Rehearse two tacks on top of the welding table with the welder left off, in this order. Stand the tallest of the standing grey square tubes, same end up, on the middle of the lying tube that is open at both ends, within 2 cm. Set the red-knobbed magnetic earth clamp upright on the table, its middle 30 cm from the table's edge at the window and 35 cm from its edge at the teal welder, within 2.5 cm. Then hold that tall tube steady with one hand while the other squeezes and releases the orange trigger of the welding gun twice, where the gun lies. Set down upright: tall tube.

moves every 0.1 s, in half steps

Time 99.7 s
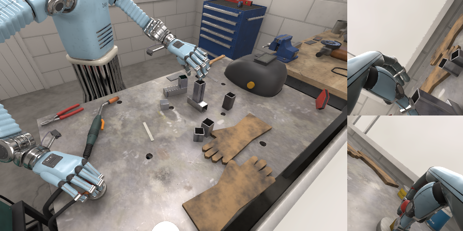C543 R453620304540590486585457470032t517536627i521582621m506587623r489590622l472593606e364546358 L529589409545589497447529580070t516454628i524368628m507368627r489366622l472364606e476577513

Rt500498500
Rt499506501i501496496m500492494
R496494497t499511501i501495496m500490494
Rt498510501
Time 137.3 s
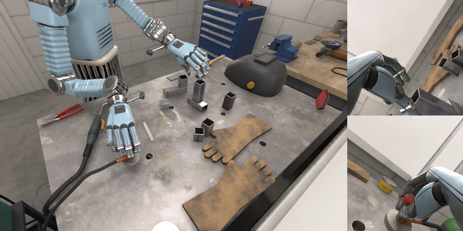C543 R476614331515591460527458414002t515581624i524593627m506606630r489593622l472596606e387602408 L529589409545589497447529580070t516454628i524368628m507368627r489366622l472364606e476578513

R557502532506496499500e541502488
R556502530506496499500e542502494
R553502529504498500500
R550504528504498500500
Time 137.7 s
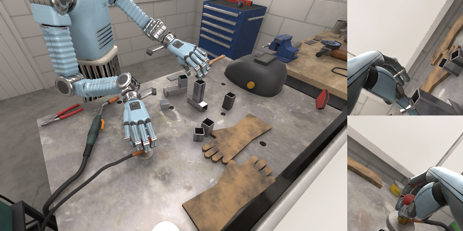C543 R487615337514592464529461413000t516583623i525593627m507605629r489593622l472596606e396603407 L529589409545589497447529580070t516454628i524368628m507368627r489366622l472364606e476578513

R547504526
R541506524504498498500e530498493
R539506523e526496489
R532504519502498499500e523496493
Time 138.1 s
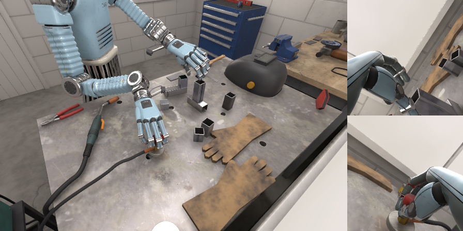C543 R496617341515593465529462412000t516583623i525593627m507605629r489593622l472596606e404603406 L529589409545589497447529580070t516454628i524368628m507368627r489366622l472364606e476578513

R523506515e516498492
R513502509e508498494
hold
hold
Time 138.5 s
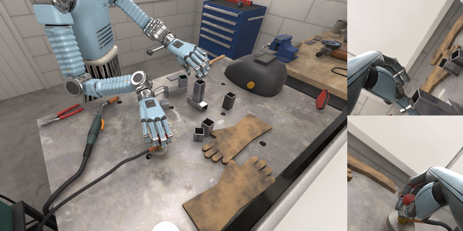C543 R498617342515593465530462412000t516583623i525593627m507605629r489593622l472596606e406602405 L529589409545589497447529580070t516454628i524368628m507368627r489366622l472364606e476578513

Rt501513493i499497499
hold
hold
hold
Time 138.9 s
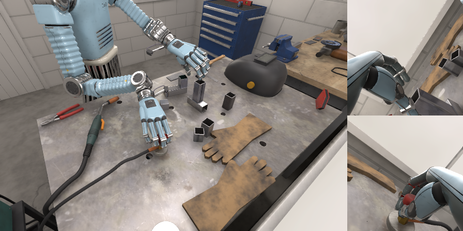C543 R498617342515593465530463412000t516583623i525593627m507606629r489593622l472596606e406602405 L529589409545589497447529580070t516454628i524368628m507368627r489366622l472364606e476578513

hold
R503500501505500493500
R502502499510500488500
R502502499512500487500
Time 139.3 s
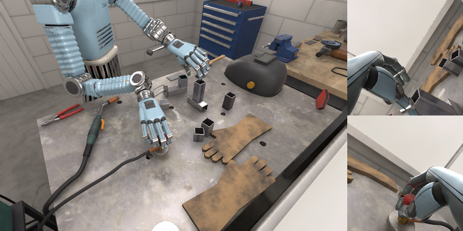C543 R499618342519593469528465411000t516583623i525593627m507606629r489593622l472596606e406602406 L529589409545589497447529580070t516454628i524368628m507368627r489366622l472364606e476578513

R502502499512500487500
R502504499512500485500
R502504499512500485500
R502504499512500487500
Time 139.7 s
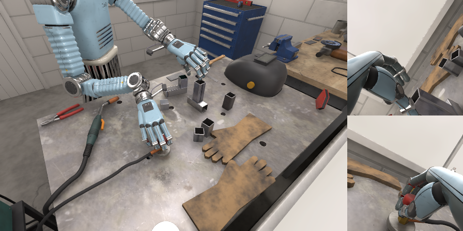C543 R500619342528593477524470408000t516583623i525593627m507606629r489593622l472596606e405603406 L529589409545589497447529580070t516454628i524368628m507368627r489366622l472364606e476578513

R502502499508500489500
R501500502
R502500504503500496500
hold
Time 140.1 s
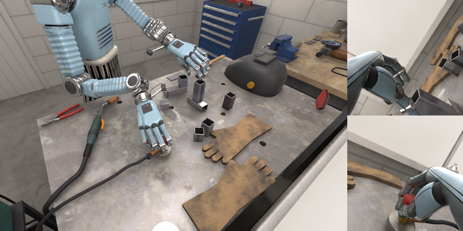C543 R500619342531593480523472407000t516583623i525593627m507606629r489593621l472596606e404603407 L529589409545589497447529580070t516454628i524368628m507368627r489366622l472364606e476578513

R501498502
Ri499497500m500487497r500499500
R498500501503498496500
R498504501504498494500
R498506501
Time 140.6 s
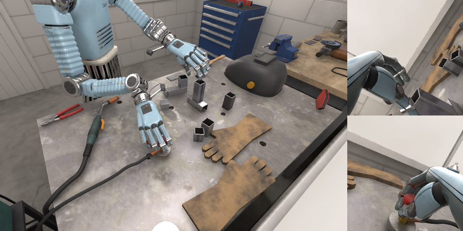C543 R500620342533592481524472407000t516583623i525594629m507606629r489593621l472596606e403603407 L529589409545589497447529580070t516454628i524368628m507368627r489366622l472364606e476578513

R498506501
R500504500
R500504500
hold
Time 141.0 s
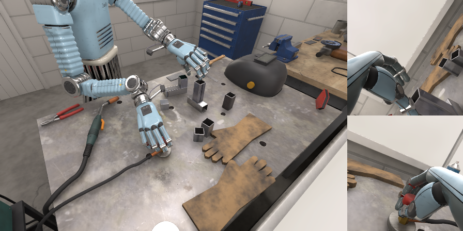C543 R500621342533592481524472407000t516583623i525594629m508606629r488593621l472596606e403603407 L529589409545589497447529580070t516454628i524368628m507368627r489366622l472364606e476578513

R498502501
R498504501
hold
R500506500
hold
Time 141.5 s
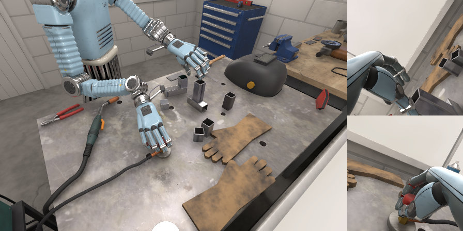C543 R500622342534592481523472407000t516583623i525594629m508606629r488593621l472596606e403603407 L529589409545589497447529580070t516454628i524368628m507368627r489366622l472364606e476578513

hold
R500500500
R500494500
R500490500
R498486501
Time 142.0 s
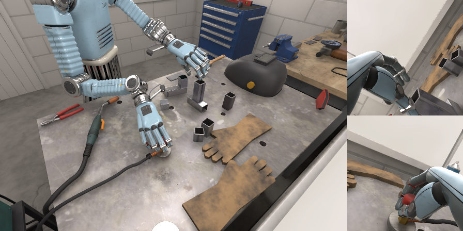C543 R500621342533592481524472407000t516583623i525594629m508605629r488593621l472596606e403603407 L529589409545589497447529580070t516454628i524368628m507368627r489366622l472364606e476578513

hold
hold
R500500500503500496500t500513493
hold
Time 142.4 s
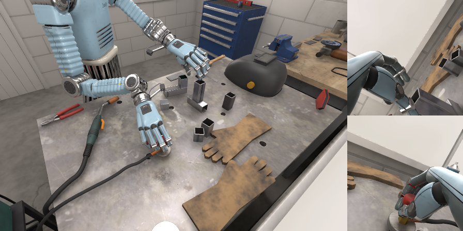C543 R500620342534592481523472407000t516583623i525594629m508605629r488593621l472596606e403603407 L529589409545589497447529580070t516454628i524368628m507368627r489366622l472364606e476578513

R500498500503500496500
hold
R499490503502500495500
R497482504501500493500
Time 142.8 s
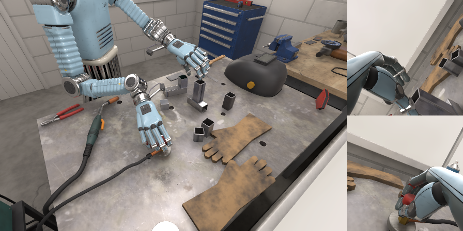C543 R500619342535592482523473407000t516583623i525594629m508605629r488593621l472596606e403603407 L529589409545589497447529580070t516454628i524368628m507368627r489366622l472364606e476578513

R499482503499500494500
R501486502
R501496502
R501504502
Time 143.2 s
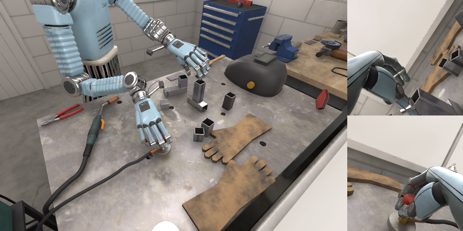C543 R500617342537591481522471407000t516583623i525594629m508605629r488593621l472596606e403603407 L529589409545589497447529580070t516454628i524368628m507368627r489366622l472364606e476578513

R501510502e495500496
R501514502
R500514500
R498512501
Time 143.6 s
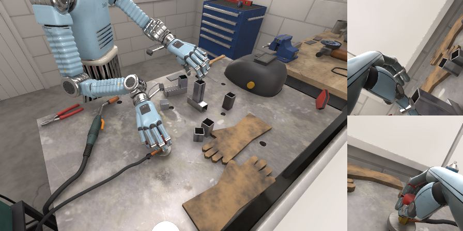C543 R500620342537591481522471407000t516583623i525594629m508605629r488593621l472596606e402603407 L529589409545589497447529580070t516454628i524368628m507368627r489366622l472364606e476578513

R498508501t500514492m498488498
R500506500
R500504500
R500502500
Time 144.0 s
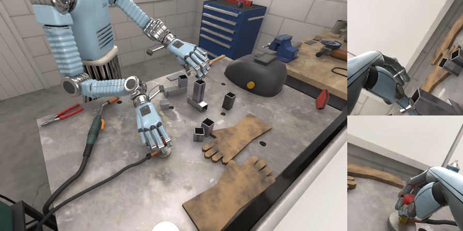C543 R500621342537591481522471407000t516584622i525594629m506606630r488592621l472596606e402603408 L529589409545589497447529580070t516454628i524368628m507368627r489366622l472364606e476578513

R500504500
R498506501
hold
R498508501
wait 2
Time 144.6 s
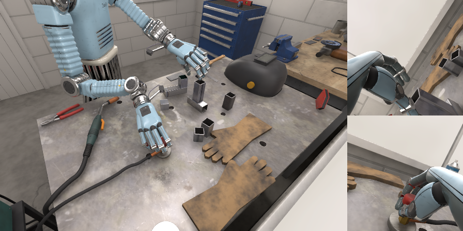C543 R500622342537591481522471407000t516584622i525595629m506606630r488592620l472596606e402603408 L529589409545589497447529580070t516454628i524368628m507368627r489366622l472364606e476578513

R498502501
R498498501
R500492500
R500488500
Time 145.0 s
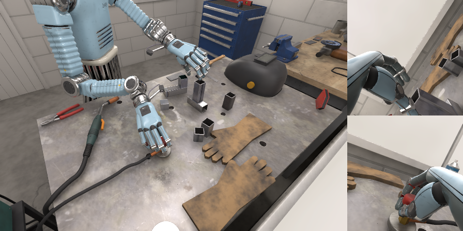C543 R500621342536591481522471407000t516584622i525595629m506606630r488592620l472596606e402603408 L529589409545589497447529580070t516454628i524368628m507368627r489366622l472364606e476578513

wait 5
R501498502
hold
hold
hold
R501500502
R502504504502500499500
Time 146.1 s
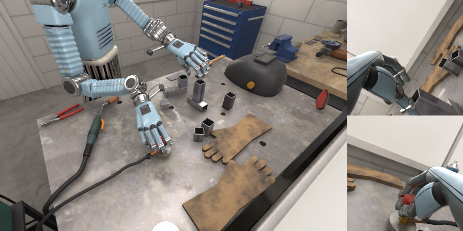C543 R500620342537591481522471407000t516584622i525595629m506606630r488592620l472596606e402603408 L529589409545589497447529580070t516454628i524368628m507368627r489366622l472364606e476578513

R502508504t499514492i499495497m500488498
R501508502
R501506502
R501512502
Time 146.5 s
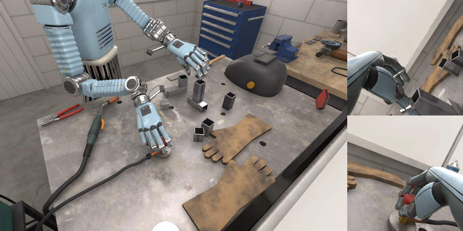C543 R500621342536591481522471407000t516584622i525595628m506606630r488592620l472596606e402603408 L529589409545589497447529580070t516454628i524368628m507368627r489366622l472364606e476578513

R501516502
R500520500
hold
hold
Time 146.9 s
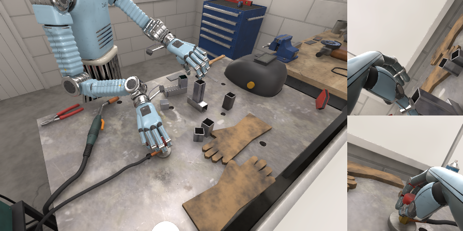C543 R500622342536591480522471407000t516585622i525595628m507607630r488592620l472596606e402603408 L529589410545589497447529580070t516454628i524368628m507368627r489366622l472364606e476578513

R500512500
R500506500
R500502500
R501496502
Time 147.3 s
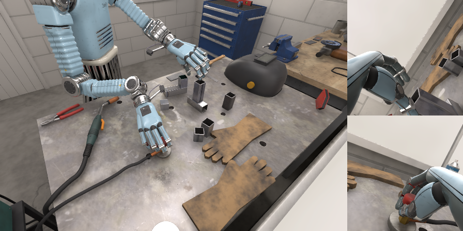C543 R500622342536591481522472407000t516585622i525595628m507607630r488592621l472596606e403603408 L529589409545589497447529580070t516454628i524368628m507368627r489366622l472364606e476578513

R501492502
R501490502
hold
R501490502
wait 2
R498494501
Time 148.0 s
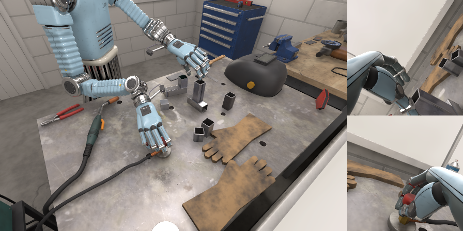C543 R500622342536592481522472407000t516584622i525595628m507607630r488592621l472596606e403603408 L529589409545589497447529580070t516454628i524368628m507368627r489366622l472364606e476578513

R496498500
hold
R496498500
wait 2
R496500500498500501500t499507496i500497499m500493499
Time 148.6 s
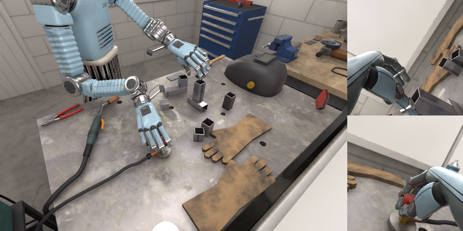C543 R500622342536591481522472407000t516584622i525595628m507607630r488592621l472596606e402603408 L529589409545589497447529580070t516454628i524368628m507368627r489366622l472364606e476578513

R495500498t500499500i500499500m500499500
Rt500498500i500502500m500502500r500502500l500502500
Rt499498503i500505500m500504500r500505500l500505500
Rt498488504i500515499m500510499r500518501l500513501
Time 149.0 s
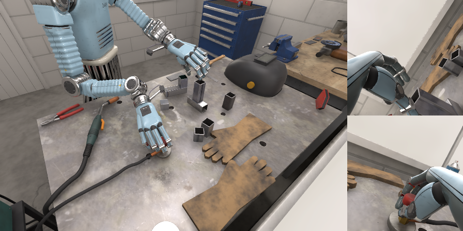C543 R500622342535591480523471407005t516582623i525598629m507609630r488594621l472598606e402603408 L529589409545589497447529580070t516454628i524368628m507368627r489366622l472364606e476578513

Rt500471502i501530498m500518498r500529501l500528501
Rt502466500i498536496m500517498r500531501l500525500
Rt501477501i498525498m500513498l501517499 L501500502
Rt500491502i499506500m500506499r500510500l501510498
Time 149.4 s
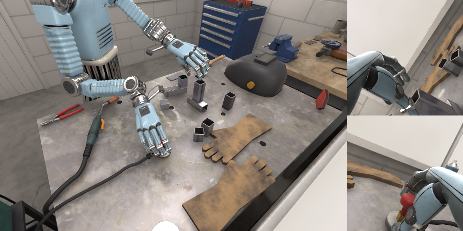C543 R499621342536591480522471407066t517549629i524635626m507628628r488628622l472627607e402603408 L529589409545589497447529580070t516454628i524368628m507368627r489366622l472364606e476578513

R501500502t499495499i501496502l500507499 L501500502
Rt500502498i501495501l500505499
hold
hold
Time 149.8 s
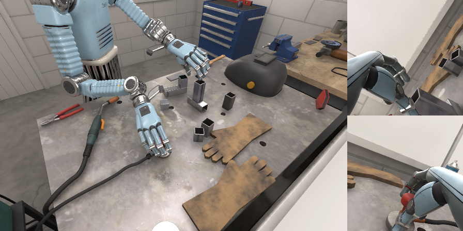C543 R499622342536591480523471407067t516547628i525631627m507631627r488631622l472634606e402603408 L529589409545589497447529580070t516454628i524368628m507368627r489366622l472364606e476578513

hold
hold
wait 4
R497500499
hold
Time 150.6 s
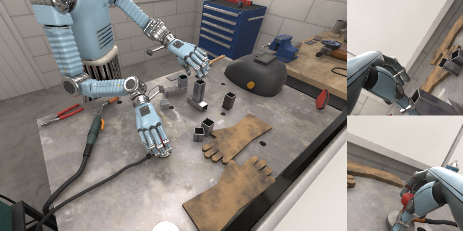C543 R499622342536591480523471407066t516548628i525631627m507631627r488631622l472634606e402603408 L529589409545589497447529580070t516454628i524368628m507368627r489366622l472364606e476578513

hold
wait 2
Re505502518
Re511506535
R501488502t500494500i500506500m500506500r500506500l500504500e514506531 L499500503
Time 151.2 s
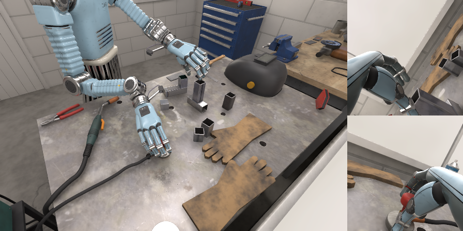C543 R499622342536591481523471407066t516548628i525631627m507631627r488631622l472634606e403604412 L529589409545589497447529580070t516454628i524368628m507368627r489366622l472364606e476578513

R501466502
R498446501i500504500l500504500
R498434501l500502500
R495430503500496500500
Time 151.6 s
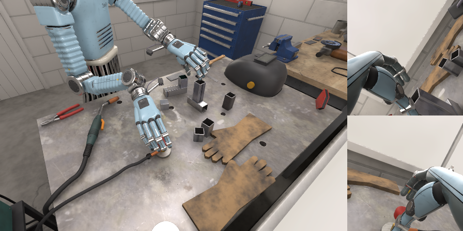C543 R499611342536591480523471407078t516542628i525636627m507636627r488636622l472639606e406604412 L529589409545589497447529580070t516454628i524368628m507368627r489366622l472364606e476578513

R485434505501490502500
R470452507502482504500
R454480512501472506500e425492462
R445498515501466506500e399486460
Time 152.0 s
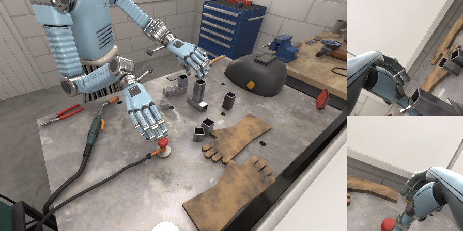C543 R493601344535592486536473411078t516542628i525636627m507637627r488636622l472639606e397603406 L529589409545589497447529580070t516454628i524368628m507368627r489366622l472364606e476578514

R443506516503464505500e391478459
R444506517503464505500e391466457
R445506519502464508500
R444506517502464508500 L500498500
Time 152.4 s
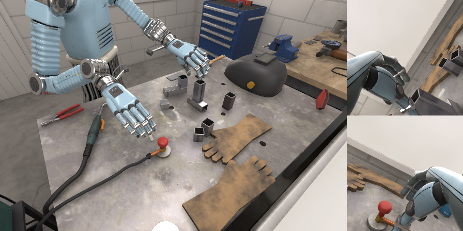C543 R480602348533594496560476424078t516542628i525636627m507637627r488636622l472639606e374596397 L529589409545589497447529580070t516454628i524368628m507368627r489366622l472364606e476578513

R444506517504464507500
R443506516505466504500
R443506516503466505500
R444506517504464507500
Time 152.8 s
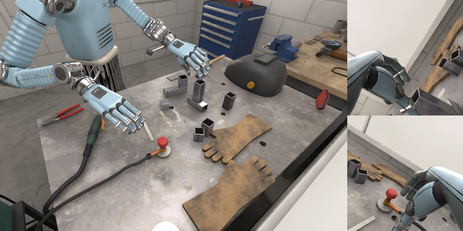C543 R468604353527596506580481443078t516542628i525636627m507637627r488636622l472639606e352579388 L529589409545589497447529580070t516454628i524368628m507368627r489366622l472364606e476578513

R444506517504464507500
R443506516504466507500
R443506516504466507500
R453506513503470505500
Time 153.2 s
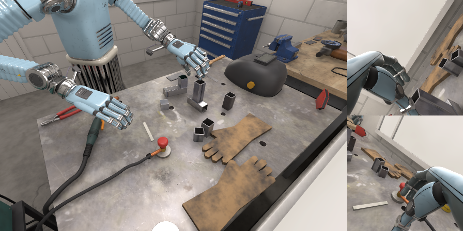C543 R456605358519597514593486467078t516542628i525636627m507637627r488636622l472639606e340550376 L529589409545589497447529580070t516454628i524368628m507368627r489366622l472364606e476578513

R468504507502480504500
R477504503502488504500e518414466
R481506503502490504500e510458484
R484504504500490504500
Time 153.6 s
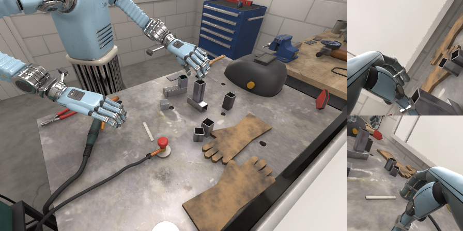C543 R450606359515597517597489478078t516542628i525636627m507637627r488636622l472639606e342530369 L529589409545589497447529580070t516454628i524368628m507368627r489366622l472364606e476578513

R485500505499490503500
R481500507501488502500
R468502512502478504500
R455506516503470505500e470578556
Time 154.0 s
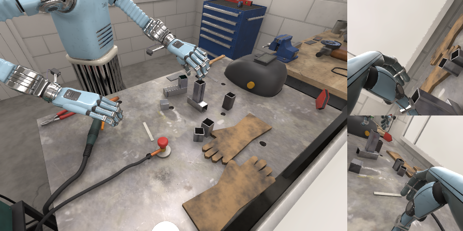C543 R445606361510598519599492489078t516542628i525636627m507637627r488636622l472639606e337539376 L529589409545589497447529580070t516454628i524368628m507368627r489366622l472364606e476578513

R443514516503470505500e477576557 L501500502
R437524512502474504500e482566557
R445530506502484504500e491556547
R458530501e493534535
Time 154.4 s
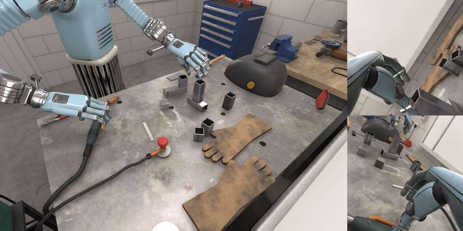C543 R432611364505598521599494508078t516542628i525636627m507637627r488636622l472639606e333554388 L529589409545589497447529580070t516454628i524368628m507368627r489366622l472364606e476578513

R475520499 L500500500
R491508500
hold
hold
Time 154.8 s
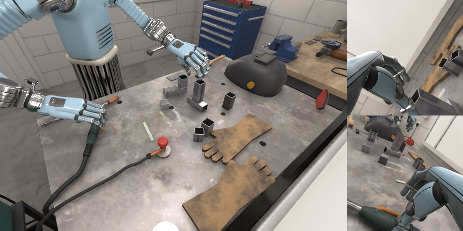C543 R429613363504598521600494508078t516542628i525636627m507637627r488636622l472639606e332555390 L529589409545589497447529580070t516454628i524368628m507368627r489366622l472364606e476578513

hold
hold
R500516504 L507516496
R501534506 L515536495
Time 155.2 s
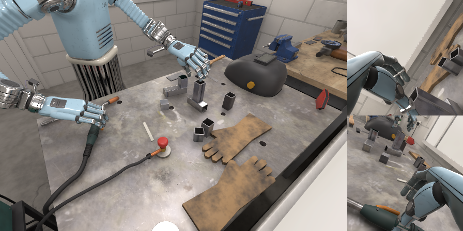C543 R429616364503598522600495508078t516542628i525636627m507637627r488636622l472639606e332556390 L530592409545589497447529580070t516454628i524368628m507368627r489366622l472364606e475578513

R502540508 L520544494
R502538508 L521542496
R500534509 L517538498
R500528509 L515532499
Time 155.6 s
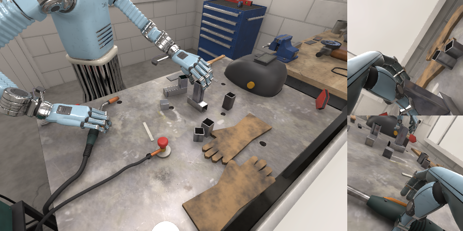C543 R429624366504598522600495508078t516542628i525636627m507637627r488636622l472639606e334561392 L534601408545589497447529580070t516454628i524368628m507368627r489366622l472364606e474580512

R500518504 L509518500500498500500
L503506501
hold
hold
Lt500495500i500505500m500506500r500506500l500506500
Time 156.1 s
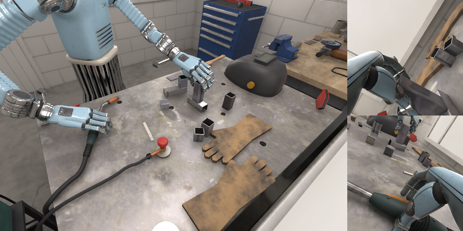C543 R429626366503598521600495508078t516542628i525636627m507637627r488636622l472639606e335562393 L535602408545589498446529579069t516454628i524368628m507368628r489367622l472365606e473580511

Lt500488500i500511500m500512500r500512500l500512500
Li500511500m500512500r500512500l500512500
Lt500489499i500511500m500512500r500512500l500512500
Lt500491499i500505500m500505500r500505500l500505500
